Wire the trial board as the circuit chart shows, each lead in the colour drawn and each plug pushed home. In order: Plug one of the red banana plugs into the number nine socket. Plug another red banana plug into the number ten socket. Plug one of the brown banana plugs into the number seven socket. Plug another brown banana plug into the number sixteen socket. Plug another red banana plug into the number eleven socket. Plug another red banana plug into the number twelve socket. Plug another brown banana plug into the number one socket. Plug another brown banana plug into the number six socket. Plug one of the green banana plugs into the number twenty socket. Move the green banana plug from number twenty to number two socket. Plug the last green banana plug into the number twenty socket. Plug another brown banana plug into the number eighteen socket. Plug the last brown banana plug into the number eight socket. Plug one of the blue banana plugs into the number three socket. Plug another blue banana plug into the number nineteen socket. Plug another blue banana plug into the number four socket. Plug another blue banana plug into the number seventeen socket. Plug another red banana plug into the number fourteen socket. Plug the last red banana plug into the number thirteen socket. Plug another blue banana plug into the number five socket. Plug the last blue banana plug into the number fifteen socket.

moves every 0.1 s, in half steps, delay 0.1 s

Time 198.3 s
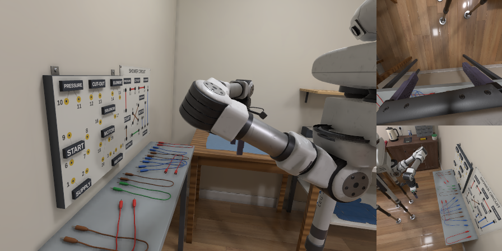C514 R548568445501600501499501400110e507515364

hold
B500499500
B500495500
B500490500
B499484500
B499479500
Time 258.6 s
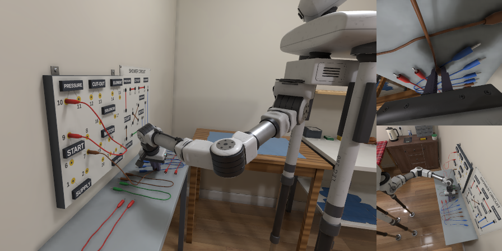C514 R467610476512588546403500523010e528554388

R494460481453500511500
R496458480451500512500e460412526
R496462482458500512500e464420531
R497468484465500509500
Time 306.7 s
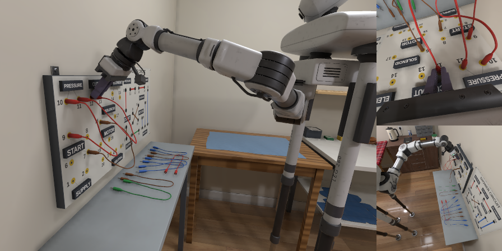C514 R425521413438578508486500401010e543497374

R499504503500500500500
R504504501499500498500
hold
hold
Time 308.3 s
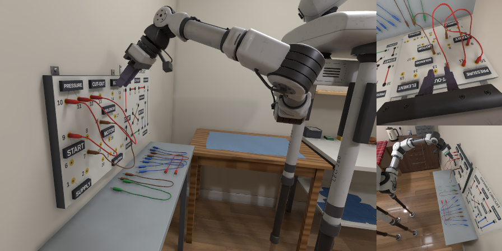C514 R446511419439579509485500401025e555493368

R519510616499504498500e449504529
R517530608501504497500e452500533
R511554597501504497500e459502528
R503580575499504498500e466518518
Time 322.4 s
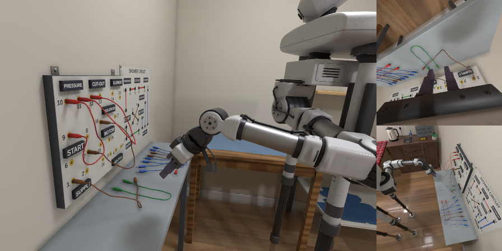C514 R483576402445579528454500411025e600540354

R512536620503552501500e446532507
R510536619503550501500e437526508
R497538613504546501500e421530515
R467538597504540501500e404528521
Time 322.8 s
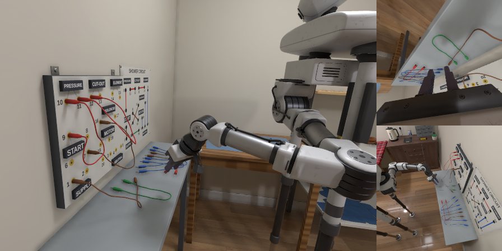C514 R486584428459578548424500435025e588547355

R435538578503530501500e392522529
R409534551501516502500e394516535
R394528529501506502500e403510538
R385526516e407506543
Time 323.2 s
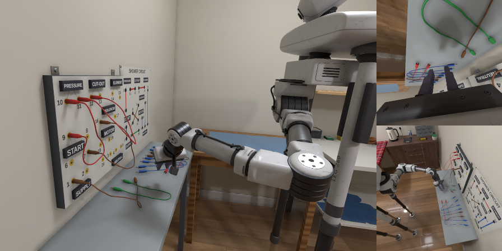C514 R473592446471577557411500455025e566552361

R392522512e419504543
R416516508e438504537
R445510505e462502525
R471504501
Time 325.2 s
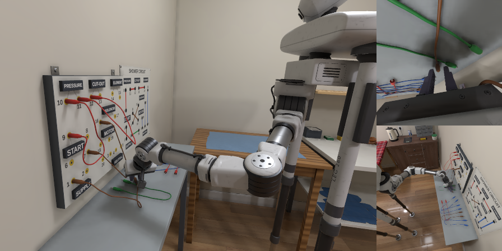C514 R448607448468576556412498452022e547558372

hold
hold
hold
hold
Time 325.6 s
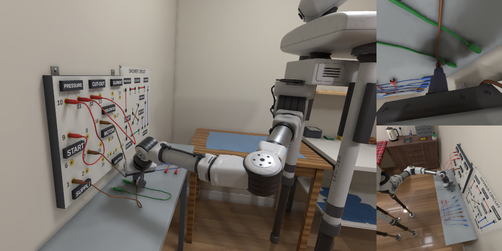C514 R449607448468576556412498452000e547557372

hold
hold
R502518508501500497526
hold
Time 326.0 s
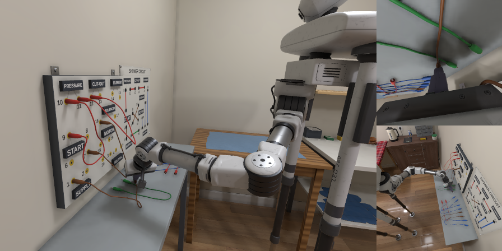C514 R449607448468576557412499452000e547558372

hold
hold
hold
hold
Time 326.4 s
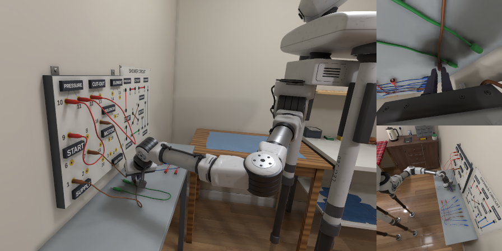C514 R449607448468576556412498452017e547558372

hold
hold
hold
hold
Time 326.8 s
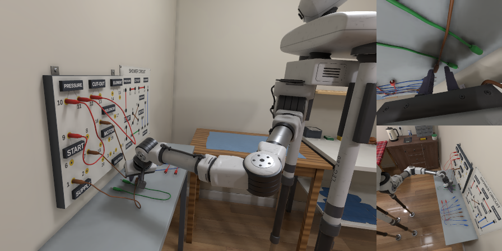C514 R448608448468576556412498452026e547558372

R502486508
R502462508
R502456506
R500458500
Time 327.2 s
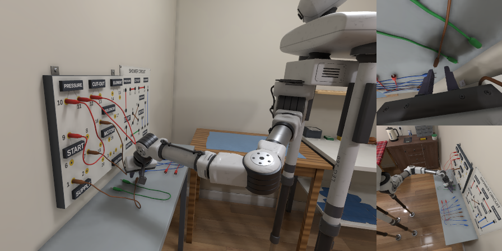C514 R449603449469576556412499452026e547556372

R499474498
R500488500
hold
hold
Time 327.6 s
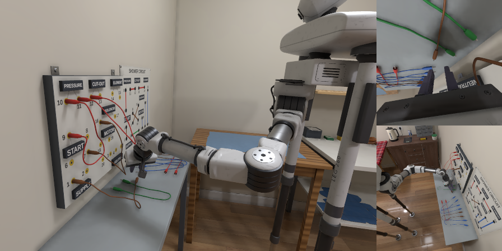C514 R449598449469576557412500452026e547554371

hold
hold
R500504500500508500482e494494502
R502508499500518500500
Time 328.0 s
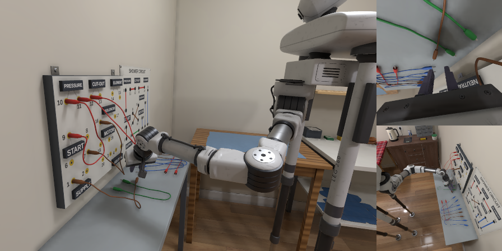C514 R449598449469576557412500453026e547554371

R502512499500522500500
R503512501500522500500
R503512501500522500500
R504512499500522500500
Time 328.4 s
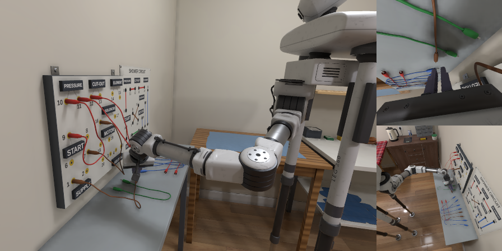C514 R449600449479576561405500468006e544555373

R504512499500522500500
R502512499500522500500
R502512499500520500500
R502510499500518500500
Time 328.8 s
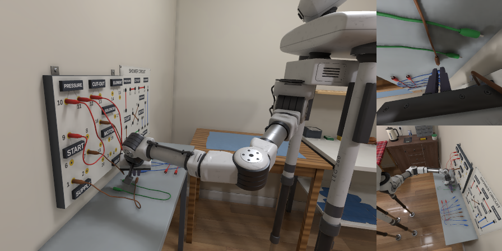C514 R450603449489576564401500484006e541556376

hold
R500502500
R500508500e497494499
R500516500e498498501
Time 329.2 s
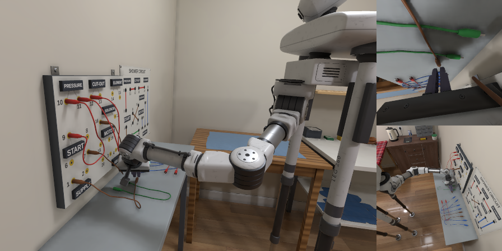C514 R450604449493576565401500490006e539557378

R499518498
R500518500500502500540
R500512500
hold
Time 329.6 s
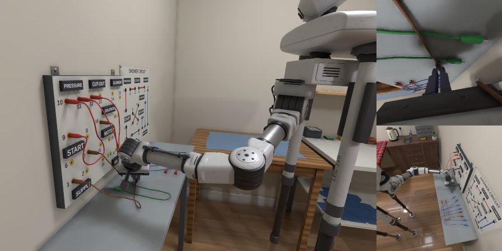C514 R450607449493576565400499491006e539557378

hold
hold
R501502502499500498500
R501500502
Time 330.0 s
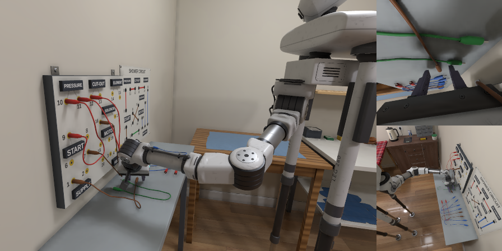C514 R450608448493576564400499491046e539557379

R501488502
R501474502500498500480
R501462504500494500500
R501458504500492500500
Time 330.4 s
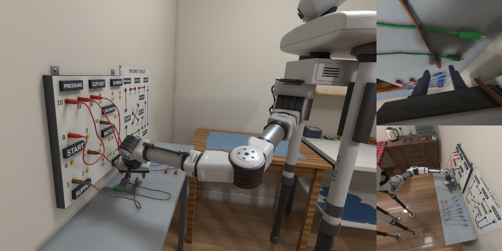C514 R450604449493576564401500489046e539556378

R501472502502498499500
R500490500502506499500
hold
R500502500500504500500
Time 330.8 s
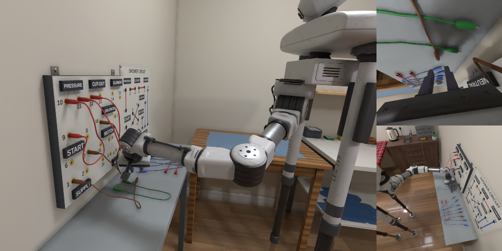C514 R450599449493576565401500489026e539554377

hold
hold
R499526503e501504502
R499550503498498501500
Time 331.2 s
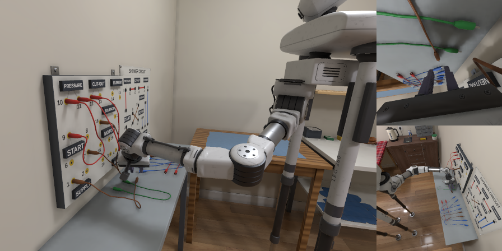C514 R450600449494576565400500491026e538554378

R501552502
R500540500
R499522498
hold
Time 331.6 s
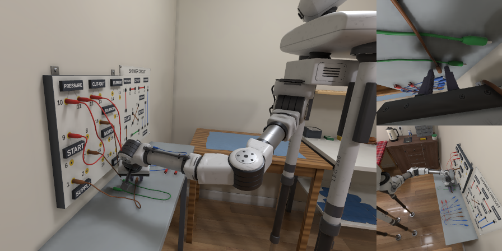C514 R450610449493577564401499490026e539558379

hold
R501506504501500497474
hold
hold
hold
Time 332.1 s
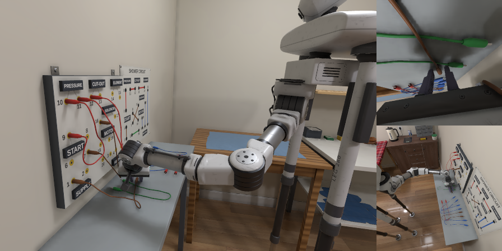C514 R450610449492577564401499489022e539558379

hold
hold
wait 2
R501474504
R501442504e494470489
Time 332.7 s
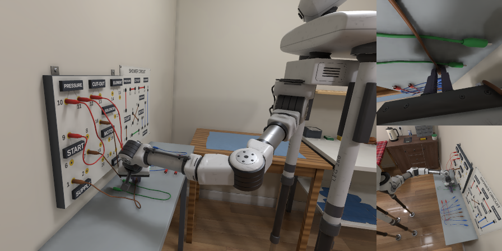C514 R450610449492577564401499489010e539558379

R500418500e493456485
R506410498500498500500e498454482
R524416496500488500500
R547432491500476500500
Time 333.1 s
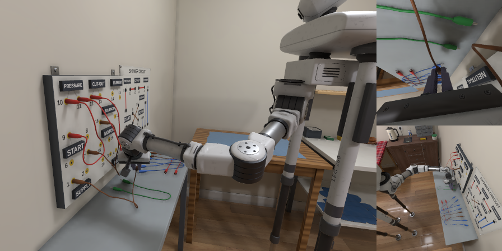C514 R451594449493577564401500489010e538550376

R573454485500460500500
R594472480499448498500e614488431
R596478464501440497500e628482435
R586476447502438499500
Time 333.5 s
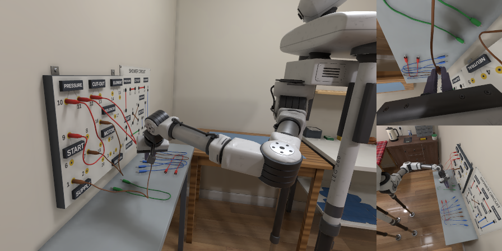C514 R465583446475577558408499461010e556546363

R559470422500442500500
R528468400499446498500e593476476
R501466388501452497500e569476486
R486468387500460500500e552478491
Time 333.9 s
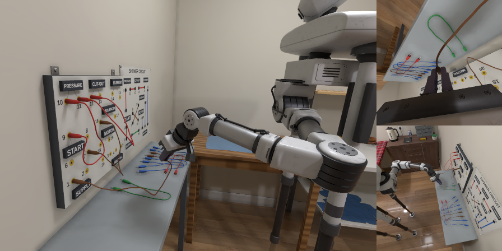C514 R478576430451577542434499425010e582542355

R480468387500462500500e540478493
R479468385500462500500e534478495
R481466384500462500500e528474495
R476466388498462501500
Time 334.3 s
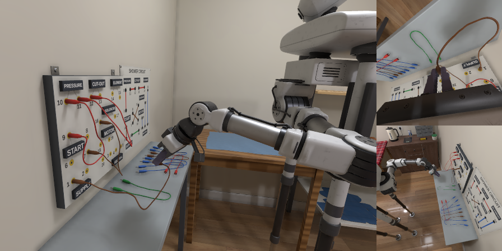C514 R475569405442577527459500409010e592537353

R454474404498466501500
R427480425498472501500
R403494462500482500500e416480507
R389504496e401488513
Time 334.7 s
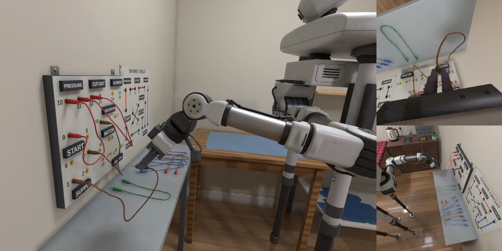C514 R465563383437577511483500401010e588533353

R385506515499498503500e396496522
R390506519e396494528
R413502518e420496526
R439498514e444500522
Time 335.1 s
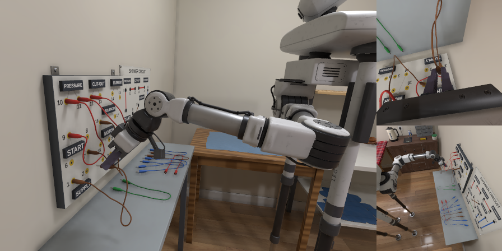C514 R441564384437577509487500401010e566530357

R467498509e468498512
R487504504e485496505
R494502502
hold
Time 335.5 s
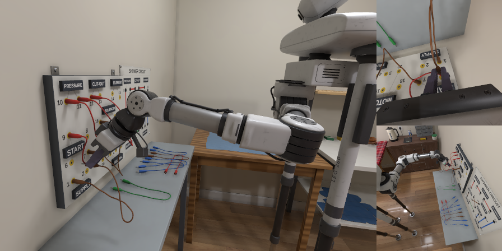C514 R433565385437577508487500401010e558530360

hold
hold
hold
hold
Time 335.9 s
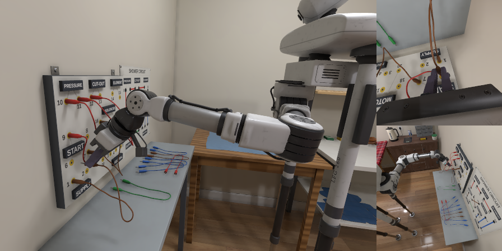C514 R432564385436577508487500401010e558529360

hold
R489498499499500496500
R479494501500502494500
R476496504
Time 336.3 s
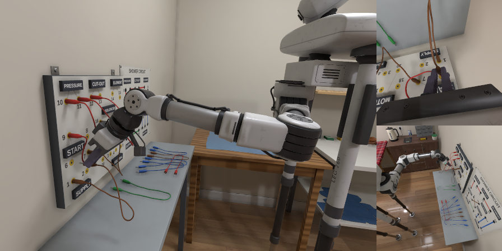C514 R431564385438578509486500401010e557529361

R477500506
R480504502
R485508501
R490504501
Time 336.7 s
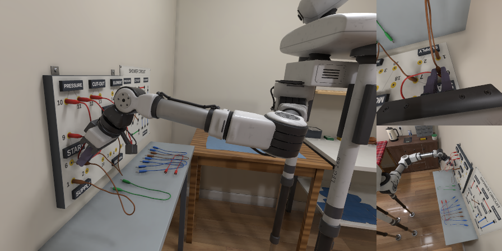C514 R426564386439579509486500401010e551529363

R492498502
R496496501
hold
hold
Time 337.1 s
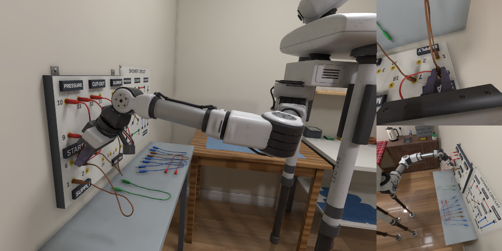C514 R425565386439579509486500401010e550529364

R492498501
R484498503
R482500504500498506500
R480500502501500510500
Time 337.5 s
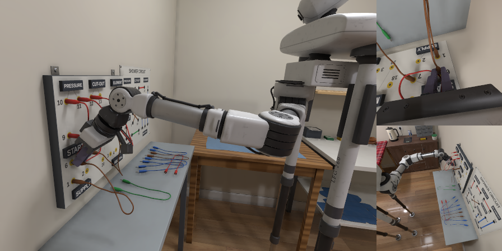C514 R424565386439579509486500401011e548529365

R478500503500500506500
R478498503500500500500e480488511
R480498502499500504500
R486500502501500508500
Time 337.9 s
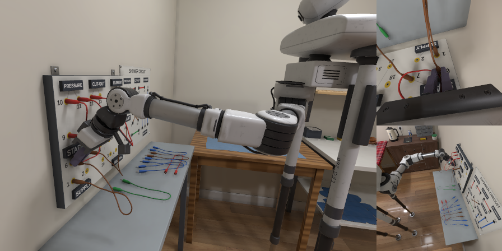C514 R422565387439579509485500401010e547528366

hold
hold
R490498501499498504500
R494498500499498503500
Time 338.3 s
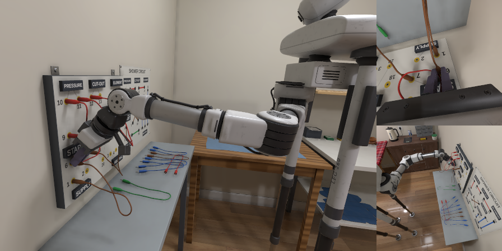C514 R422565387438578509486500401010e547529365

R498498501500500500500
R504498499
R504498499500500500500
hold
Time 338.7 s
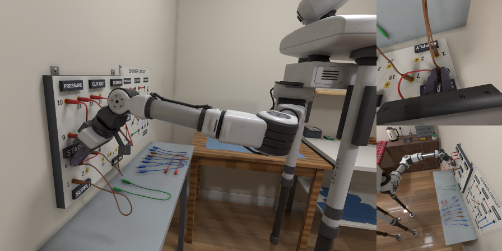C514 R422565387438578509486500401010e547528365

hold
R504498501499500498515
hold
hold
hold
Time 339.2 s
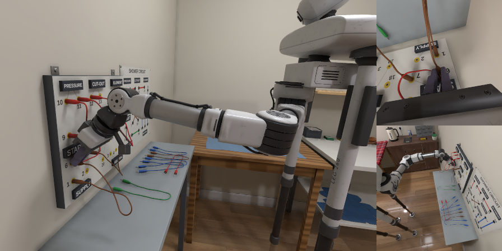C514 R422565387438578508486500401010e547528365

R504498499
hold
R512488498
R532466496
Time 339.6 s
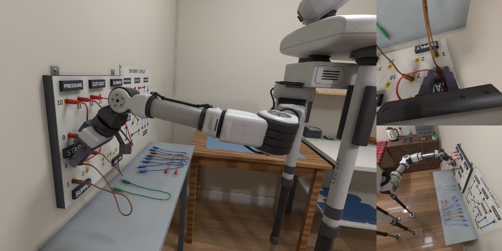C514 R423564387438578509486500401025e548528365

R562456490e553482470
R592468487e584484462
R610484483e604492458
R616496483e606506463
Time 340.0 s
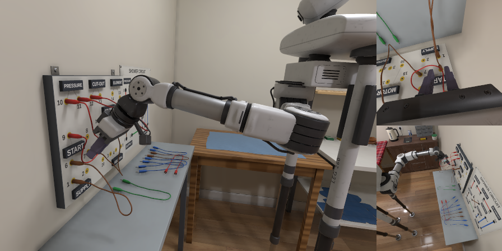C514 R438557384438578508486499401025e559525359

R616492483e611504472
R619498484
R619504490501502497500e611512487
R616508506501504496500e605506493
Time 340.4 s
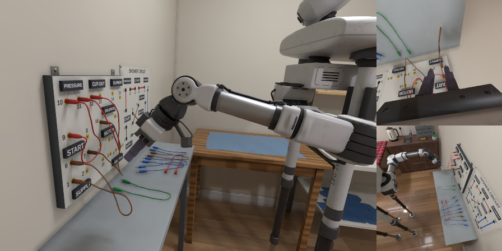C514 R464555381437578508486499401025e583526353

R600524535500508494500
R573540569499512492500
R545552593499514490500
R525556603499516490500e474502498
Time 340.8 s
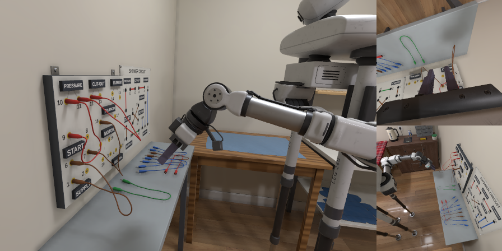C514 R483560391441580512480499402025e601529353

R518556606499518490500
R514554607499518490500
R512554608497516490500
R511556606497516490500e425508508
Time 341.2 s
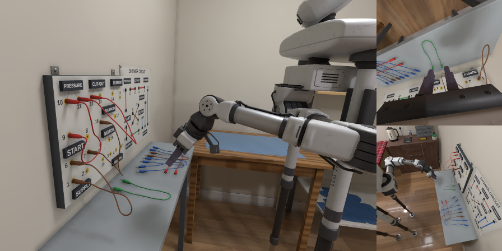C514 R486572415449584517468500405025e592531353

R497554600498514492500e415512511
R472556593499512496500e401522520
R440552572500510500500e398530529
R411542548501506504500e407526532
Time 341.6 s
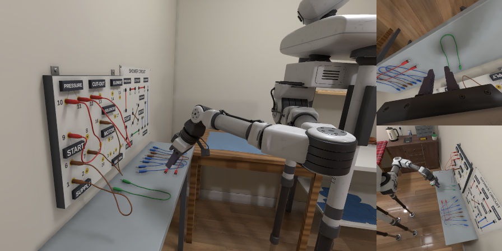C514 R483585436455587521458500409025e573534355

R394536529504502505500e419530535
R387530520504500507500e428530536
R385528515503500510500e433526539
R385528515503500510500e436526542
